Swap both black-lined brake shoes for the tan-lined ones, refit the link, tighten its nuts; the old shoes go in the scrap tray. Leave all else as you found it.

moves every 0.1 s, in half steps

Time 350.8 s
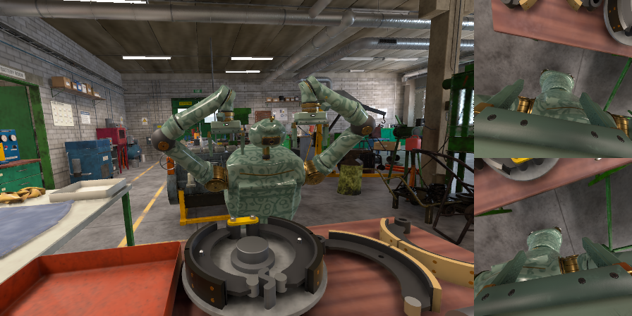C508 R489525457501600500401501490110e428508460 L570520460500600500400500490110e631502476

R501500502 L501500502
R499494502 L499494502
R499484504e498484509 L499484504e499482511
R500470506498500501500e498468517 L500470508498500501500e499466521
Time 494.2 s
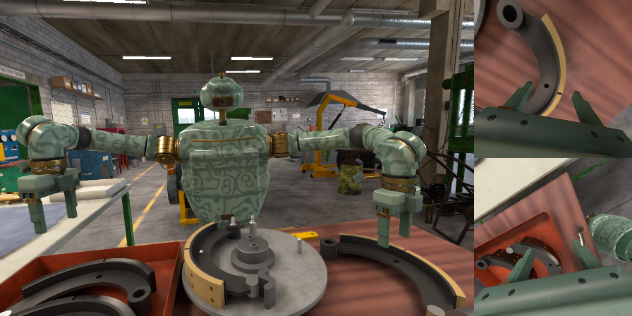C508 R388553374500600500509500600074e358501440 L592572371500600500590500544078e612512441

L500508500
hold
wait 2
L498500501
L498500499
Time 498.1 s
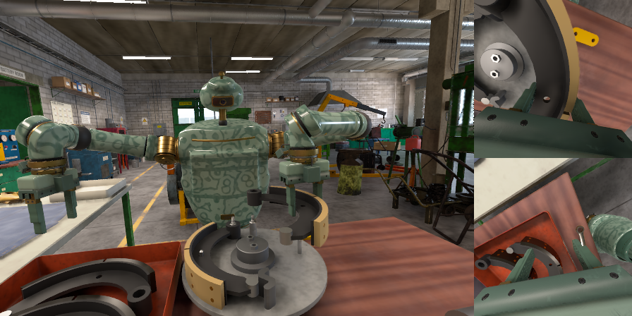C508 R388553374500600500509500600074e358501440 L538554378502600500597498523058e595502423

L488520503e498516494
L496508501e504510501
L497494503e505504503
Le502502501
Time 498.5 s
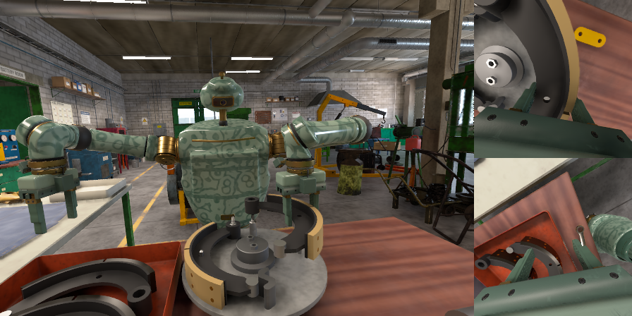C508 R388553374500600500509500600074e358501440 L537560378501600501598499522058e594505422

L499484502e503498503
Le503492505
hold
L499486502497500505500
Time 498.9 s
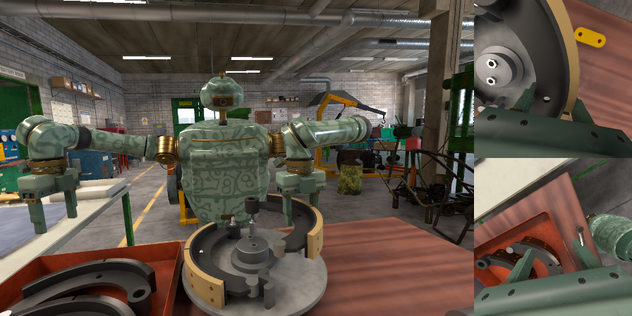C508 R388553374500600500509500600074e358501440 L537560378501600501598499522058e594504422

hold
hold
hold
hold
L497484505
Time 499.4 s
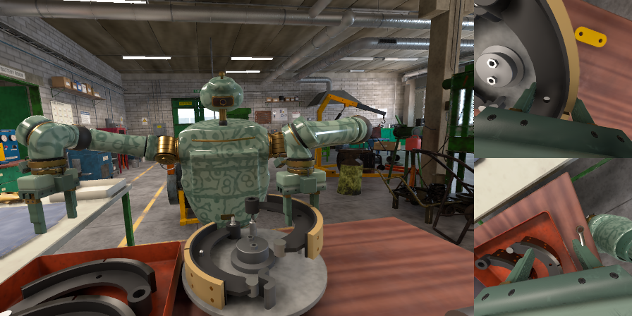C508 R388553374500600500509500600074e358501440 L537560378500600500598500522058e595505423

L495484505
hold
hold
hold
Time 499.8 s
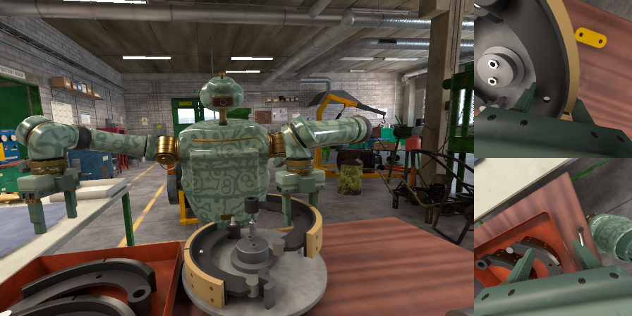C508 R388553374500600500509500600074e358501440 L537560378500600500598500522058e595504423

L500494500499500504500
L501504498
L502512499
L501514502
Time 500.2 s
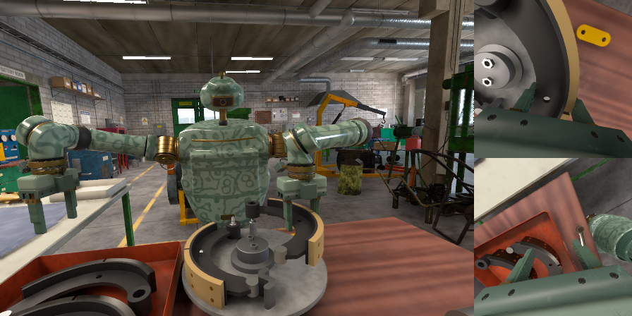C508 R388553374500600500509500600074e358501440 L537564377500600500598500522058e595506422

L499510502
L499504504
L499500502
L499498502
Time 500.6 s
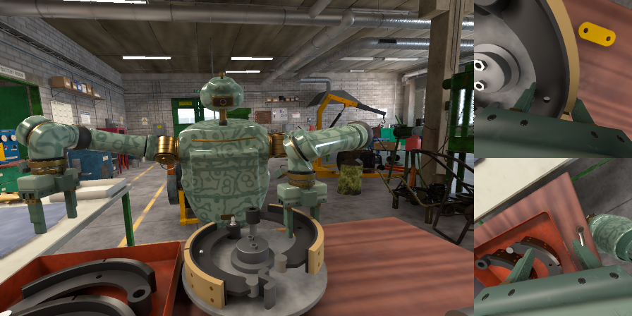C508 R388553374500600500509500600074e358501440 L537568377499600500598501522058e595509422

hold
hold
hold
L499486504
L497488503
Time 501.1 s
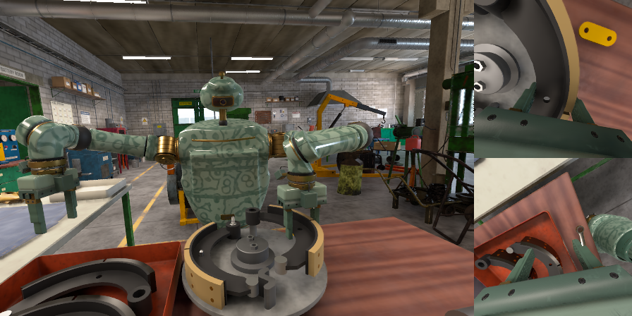C508 R388553374500600500509500600074e358501440 L537568377500600500598500522058e595509422

L497492503497500503500
L497494503
L499496504499500502500
L499496502
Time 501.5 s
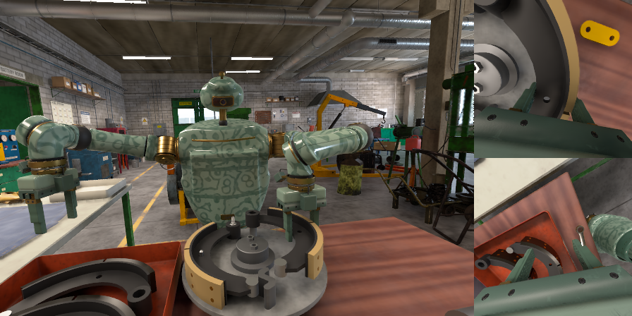C508 R388553374500600500509500600074e358501440 L537570377500600499598500522058e595510422

L499496502
L499496502
L499498504
L499498504
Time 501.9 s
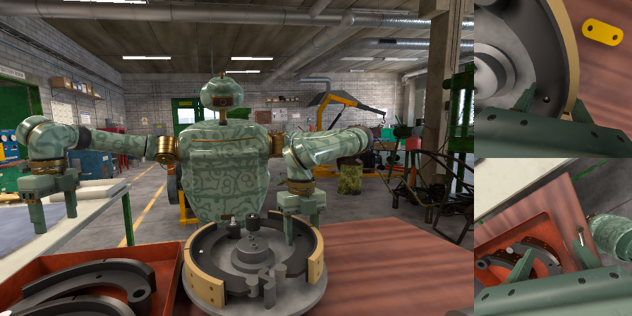C508 R388553374500600500509500600074e358501440 L537573377500600499598500522058e595512422

L499496502
L499496502
L497496503
L497498503
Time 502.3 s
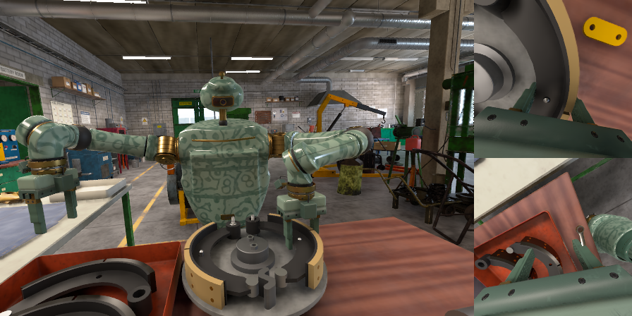C508 R388553374500600500509500600074e358501440 L537575377500600499598500522058e595513422

L499496502
L499496502
L499496502
L499496502
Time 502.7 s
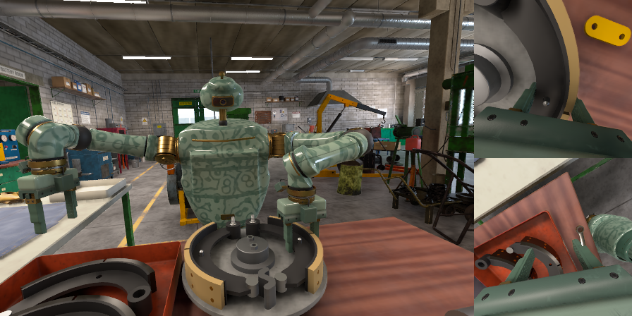C508 R388553374500600500509500600074e358501440 L537577377499600500598501522058e595514421

L499496502
hold
hold
L501486502499500502500
hold
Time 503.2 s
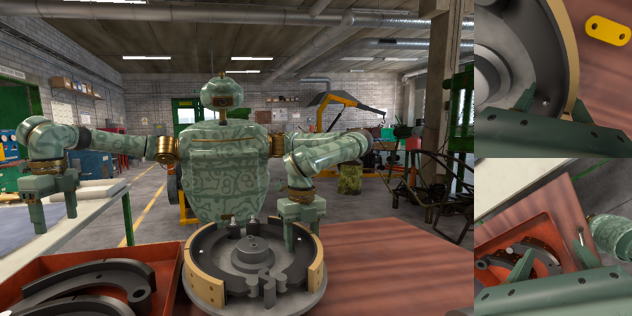C508 R388553374500600500509500600074e358501440 L537577377499600500598501522058e595514422

hold
hold
L499498502500500500510
L499498502500500500505
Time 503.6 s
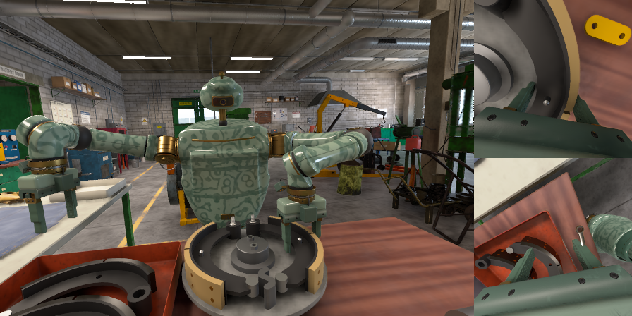C508 R388553374500600500509500600074e358501440 L537577377500600499598500522065e595514421

hold
hold
hold
L499494502
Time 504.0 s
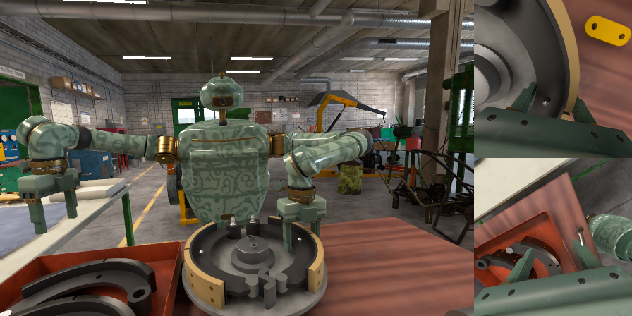C508 R388553374500600500509500600074e358501440 L537577378499600500598501522063e595514422

L499482502499500498500
L499458502
L501430502
L503412512500514500500
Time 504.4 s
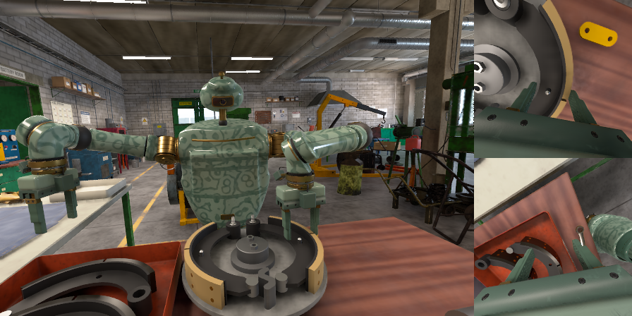C508 R388553374500600500509500600074e358501440 L537566378500600499598500521063e595510422

L507408525501534502495
L514434544501558502500
L520470561502578499497
L523494570502590499500
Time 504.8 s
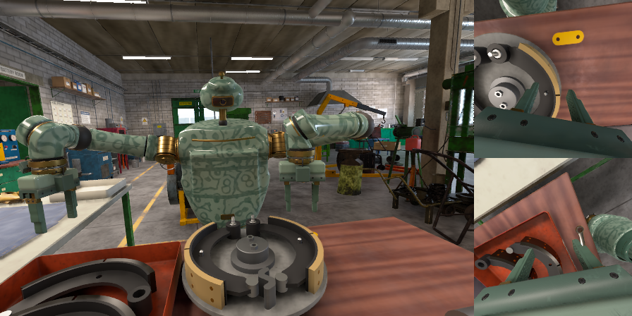C508 R388553374500600500509500600074e358501440 L540555388500600499597500474055e600502428

L522500573502594499497
L522500573502594499500
L522500573502594499495
L523502572502594501500
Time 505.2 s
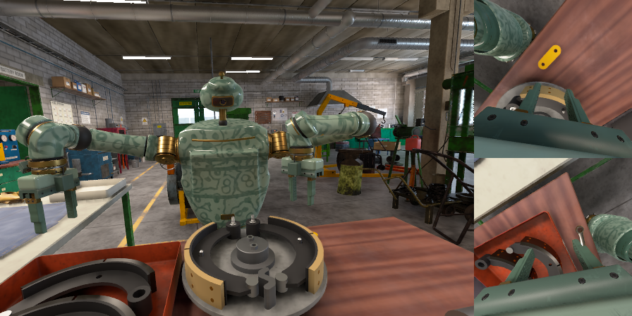C508 R388553374500600500509500600074e358501440 L545555403500600499557499418047e608501438

L523506570502594501500
L517542556502572499500
L509590533501542498500
L504608514502518499500e507540496
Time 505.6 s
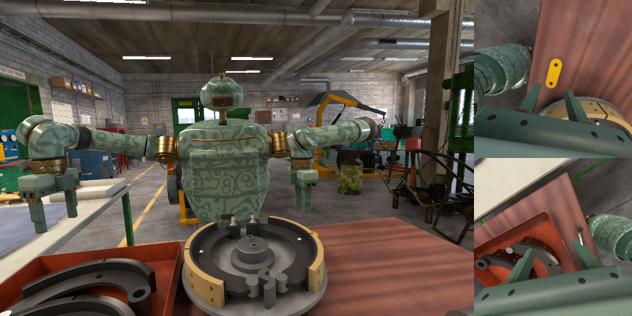C508 R388553374500600500509500600074e358501440 L549568413500600500516500401047e614506445

L502598506e499536490
L501572504
L501548502498500501500
L500524500
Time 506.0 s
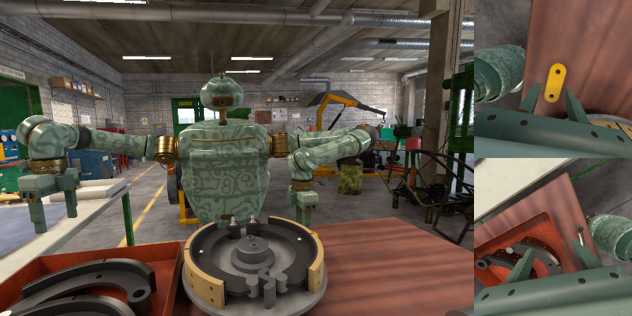C508 R388553374500600500509500600074e358501440 L549582413500600500515500401047e614512443

hold
hold
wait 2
L502500499
hold
